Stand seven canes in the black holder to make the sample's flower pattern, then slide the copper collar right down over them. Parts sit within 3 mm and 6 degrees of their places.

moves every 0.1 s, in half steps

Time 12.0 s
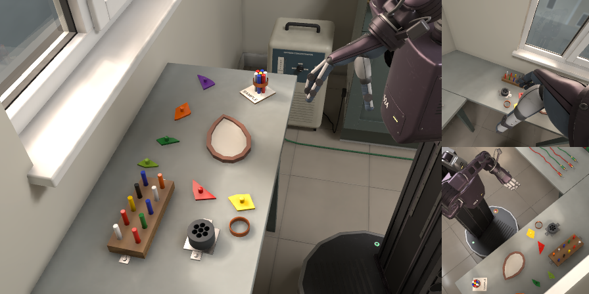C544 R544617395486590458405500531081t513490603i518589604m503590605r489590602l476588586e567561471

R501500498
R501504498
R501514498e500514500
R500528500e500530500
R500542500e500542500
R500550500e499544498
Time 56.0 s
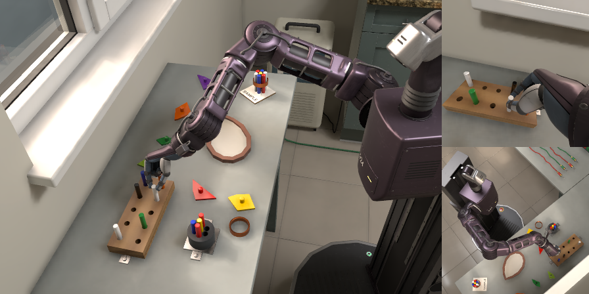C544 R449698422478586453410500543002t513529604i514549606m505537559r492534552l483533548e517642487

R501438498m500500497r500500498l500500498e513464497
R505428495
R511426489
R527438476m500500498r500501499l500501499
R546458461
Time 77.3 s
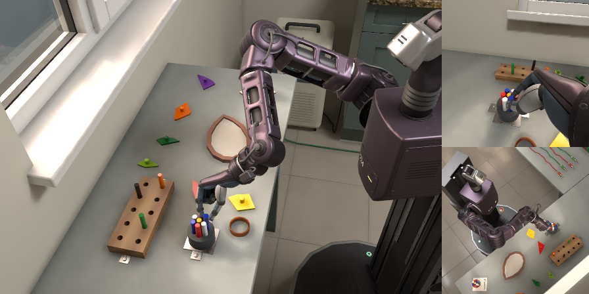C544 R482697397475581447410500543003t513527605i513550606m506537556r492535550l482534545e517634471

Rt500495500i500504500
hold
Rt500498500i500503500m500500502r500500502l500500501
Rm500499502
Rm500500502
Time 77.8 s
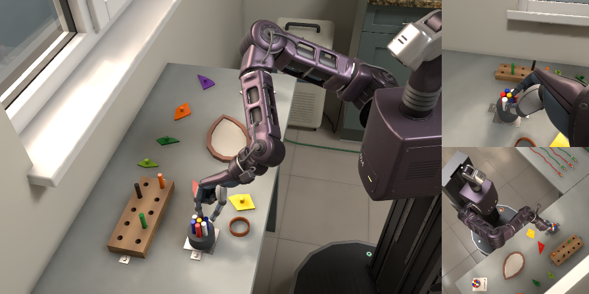C544 R482697398475581447410500543009t513523605i513554605m506536557r492535552l482534546e517634471

Rm500500502r500500501l500500501
hold
hold
hold
Rl500499501
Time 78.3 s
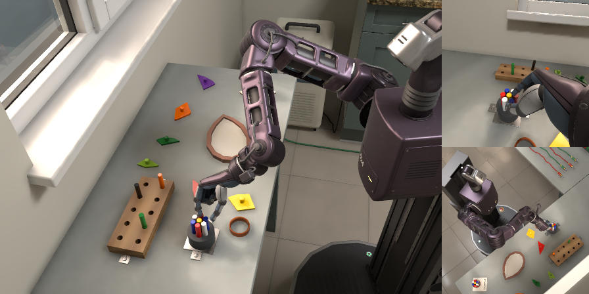C544 R482697398475581447410500543010t513523605i513555605m506536559r492535552l482534547e517634471

hold
hold
hold
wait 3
R502484499t500498500i499503500m500500501r500500501l501500501
R504470499t500494500i499506500m500500502r500500502
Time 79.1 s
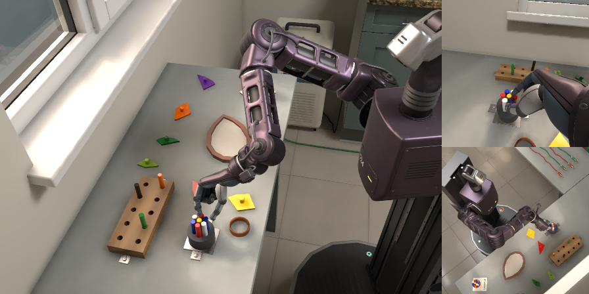C544 R482695398475581447410500543011t513523605i513556605m506536559r492534553l482533548e518633472

R516462502502496499500t500483500i500517500l500500501
R533468507505492497500t500478500i500521500m500500502l500500502e519468515
R556484515509484496500r500500501e521468520
R575504520514480495500e518476519
R571534521514480495500e503498511
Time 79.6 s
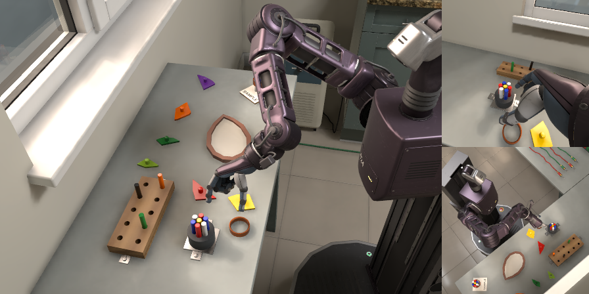C544 R495691401483585451405500532044t513500605i513578606m506536562r492534555l482533550e522627476

R556560515509484496500i500501500m500500501r500499501e488518499
R533578509505490497500e476538487
R516580502502496499500
R506566500
R504544499
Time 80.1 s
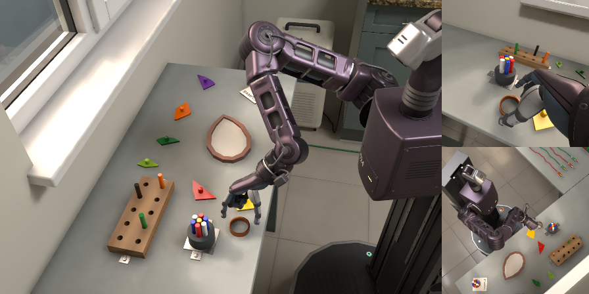C544 R501709403487587453404500527045t513500605i513579606m506536563r492534556l482533550e517636473

R502522499
R502508499
R500502500
hold
hold
hold
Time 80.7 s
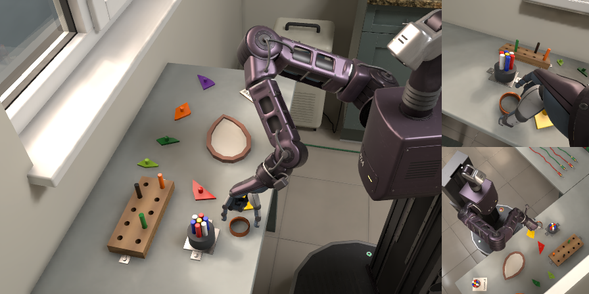C544 R501711403487587453404500527045t513500605i513579606m506536563r492534556l482533550e515638473

hold
R502510499t500501500
R502522499502500501500t500505500i500495500m500500499r500500499l500500499
R501526498t500504500i500496500m499500500r499500500l500499500
R501518498t500504500i500496500l500499500e496510493
R501510498t500503500i500498500l501500500e499504496
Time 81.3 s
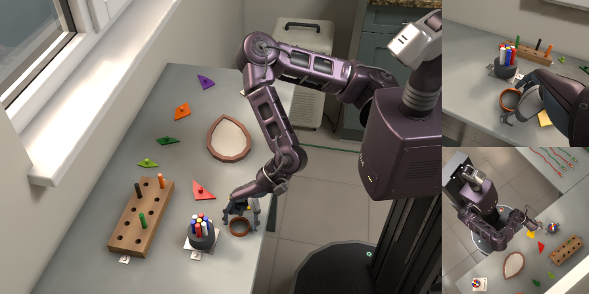C544 R501715403487588453404500527039t513503605i513575606m505536562r491533555l482532550e514641471

Rt500508500i500493500m500500498r500501498l500501498e501500498
Rt500501500i500498500m501500500r501500500l500501500
Rt500505500i500494500m501500499r500500499l500500499
R502500499i500496500m500500501r500500501l500500501
Rt500503500
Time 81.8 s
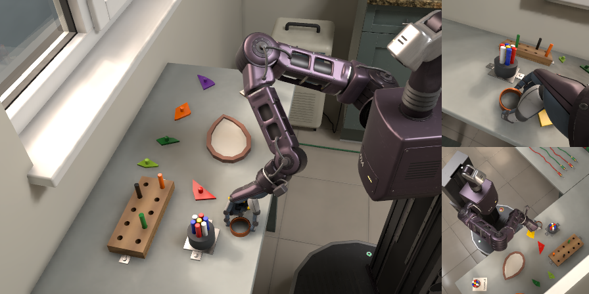C544 R501716403487588453404500527031t513509605i513569606m505536562r492534555l482533549e514642471

Rt500499500i500499500
Rt500504500i500494500m500500499r500500499l501500499
Rt501508499i501491499m500500497r500500497l501500498
R500496500i501492499
R500484500t500511499i501491499m500500497l501500498
R502468499m500500497r500500498l500500498
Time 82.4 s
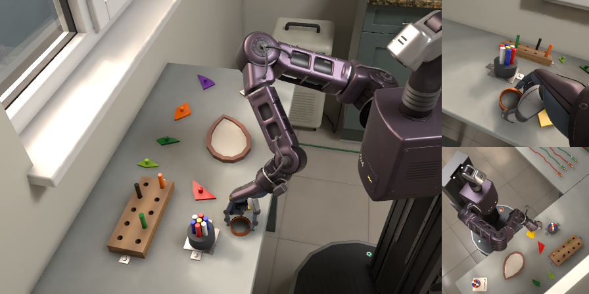C544 R501715404487588453404500527030t513509604i513567605m505536559r492534553l482533548e514641472

R502444499r500500498e519454513
R499422498i501490499m500500497r500500498l500500498e528440518
R486412492500504500500e533438517
R471414486500508500500t501510499m500500497r500500498l500501498e530448510
R448432478500512500500e520466495
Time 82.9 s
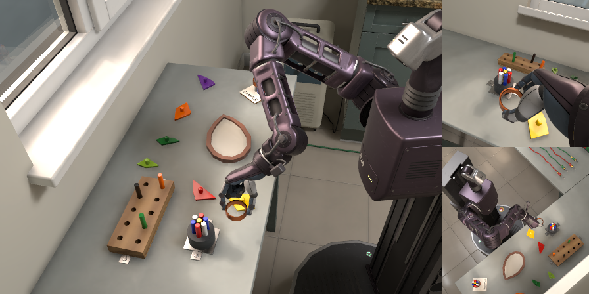C544 R498697402486588454404500529030t512510604i513567605m505536555r492534550l482533545e521628475

R429452472500516500500e506486479
R421482470500518500500i500490499m500501499r500501498l500501498e493506465
R424504473500518500500e486520461
R447518482499512502500e484524469
R473522491499506502500e488518482
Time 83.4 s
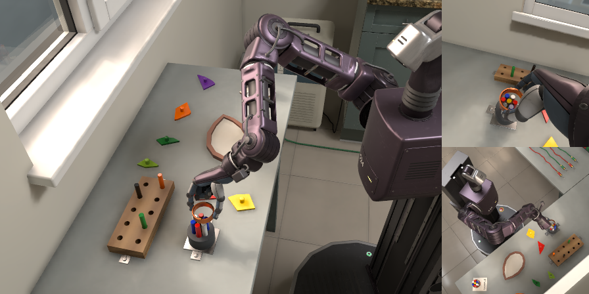C544 R480692396480588456409500542030t513510604i512567605m505537553r492534547l482535543e520629468

R492518498m500501499r500501500
hold
hold
R502500499
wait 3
R501502498
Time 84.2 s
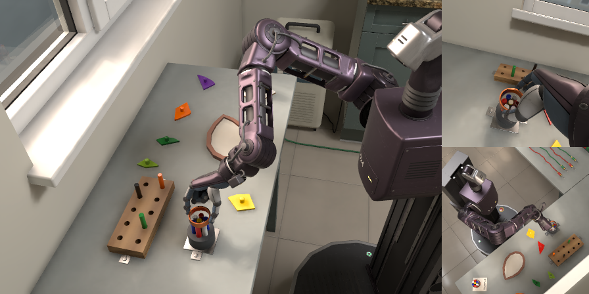C544 R478695396479587456410500543030t513510604i512567605m505538552r492535547l482535543e519631467

R498504499
R498508499
R500512500
R502516499
R502518499
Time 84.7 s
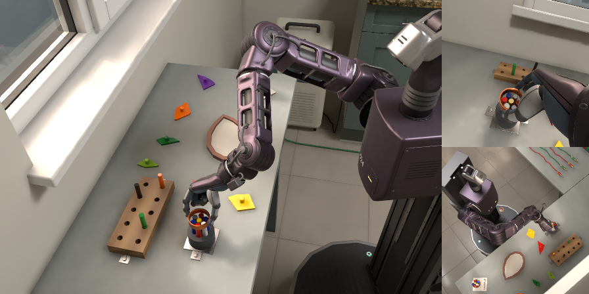C544 R478698396479587456410500543030t513510604i512567605m505538552r492535547l482535543e518632466

R502522499e488524499
R502526499e484536504
R502528499e485534502
R502528499
R502520499
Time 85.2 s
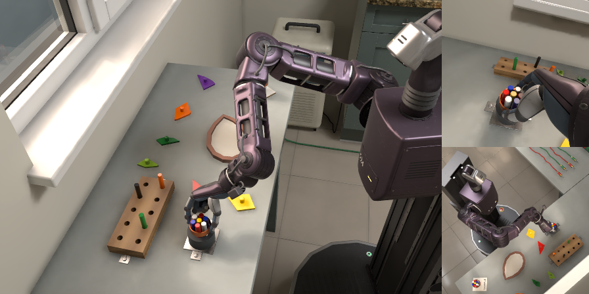C544 R478704396479587456410500543030t513510604i512567605m505538552r492535547l482535543e515639467

R502514499
hold
hold
hold
R501500496t500507500i501493500
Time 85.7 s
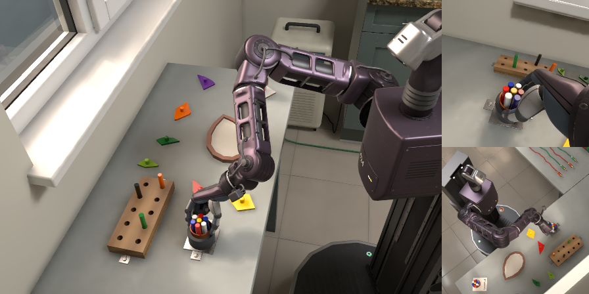C544 R478706396479587456410500543030t513510604i512567605m505538552r492535547l482535543e514641466

Rt500502500i500498500
Rt500499500i500501500
Rt500497500i500503500
Rt500495500i500506500
Rt500495500m500498504r500500503l500499501
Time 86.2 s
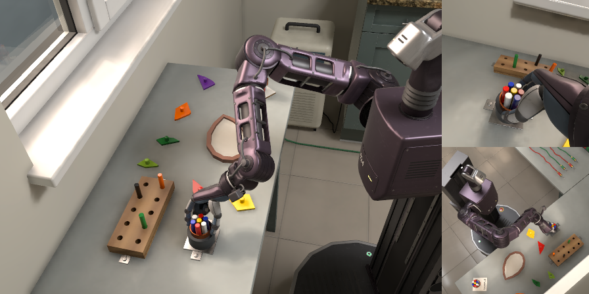C544 R478706396479587456410500543035t512507605i512571606m505538552r492535547l482535543e514641466

Rt500498500m500498508r500499503l500498505
Ri500501500m500499510r500499506l500499504
R501496496t500494500i500507500m500500510
R500486494m500501508r500499504l501500504
R500474494m500501507r500500502
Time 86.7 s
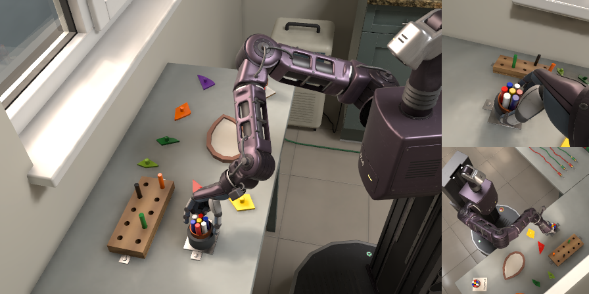C544 R478705397479587456410500543045t512500605i512579606m505536562r492534554l482534547e514640467

R500456492m500501506r500500502
R500444492e515464504
R502438499m500499499e519460507
R508438508m500499496e521462516
R520442524m500499495
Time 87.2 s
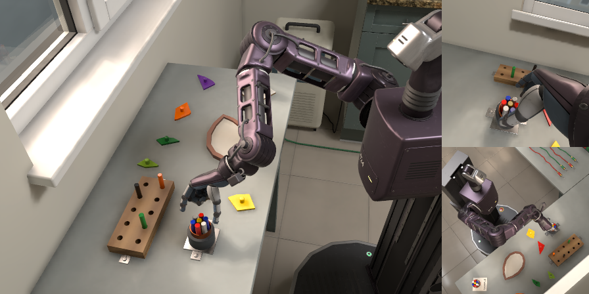C544 R478692397479587456410500543048t512498605i512581606m505537566r492534556l482533550e518632469

R533448540
R544456553e535452553
R549464563e545446556
R551470564e544458560
R546476558
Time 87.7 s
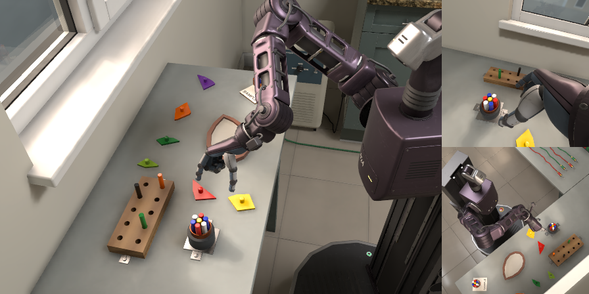C544 R489681411479587456410500543048t512498605i512581606m505536563r492534556l482533550e527621483

R534482542
R522488527
R511494511
hold
hold
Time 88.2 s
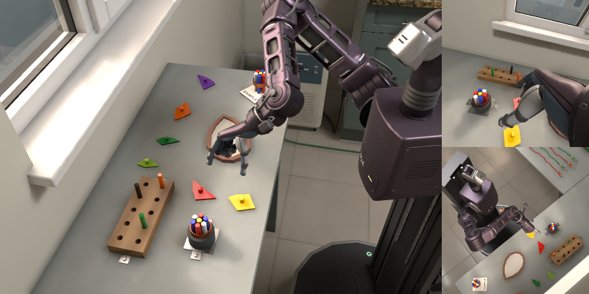C544 R494679418479587456410500543048t512498605i512581606m505536563r492534556l482533550e531620490

hold
hold
hold
R501500498
hold
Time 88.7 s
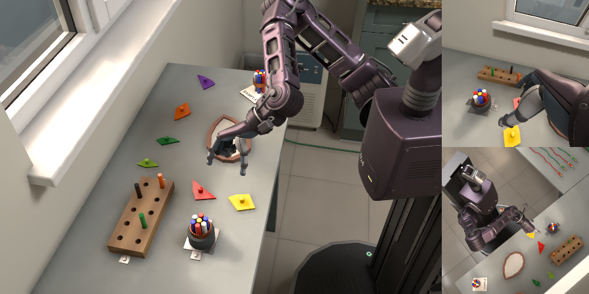C544 R494679418479587456410500543048t512498605i512581606m505536563r492534556l482533550e531620490

hold
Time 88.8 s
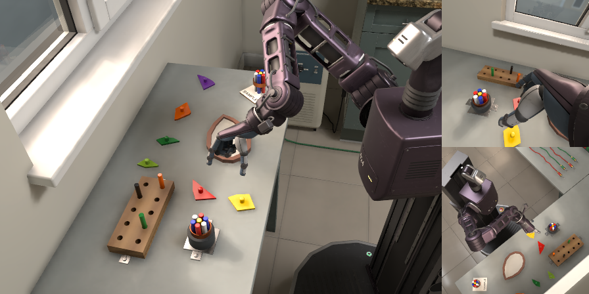C544 R494679418479587456410500543048t512498605i512581606m505536563r492534556l482533550e531620490

R501500498
done
